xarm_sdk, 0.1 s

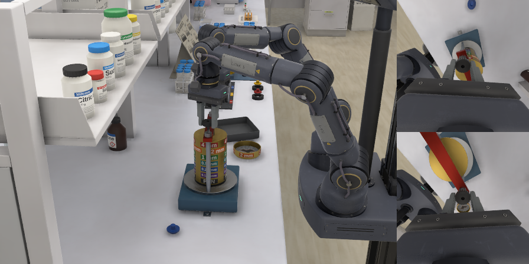R 486 11 299, 0 0 -100, 91 -41 0, 35. L 486 167 299, 0 0 -100, 92 -40 0, 34. Base. Camera 366 1584 937, 10 -90 -43, -99 -10 -1
right.set_servo_cartesian([486.5, 10.6, 298.6, -179.8, 0.0, 65.9])
right.set_gripper_position(268)
left.set_servo_cartesian([486.2, 166.8, 298.9, -179.8, 0.2, 66.2])
left.set_gripper_position(260)
base.move(0.0, 0.0, 0.0)

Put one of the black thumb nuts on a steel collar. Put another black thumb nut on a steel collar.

right.set_servo_cartesian([486.2, 10.8, 290.1, -180.3, 0.0, 65.9])
right.set_gripper_position(146)
left.set_servo_cartesian([485.8, 167.0, 290.4, -179.8, 0.2, 66.2])
left.set_gripper_position(146)
base.move(-0.1, -0.1, 0.0)
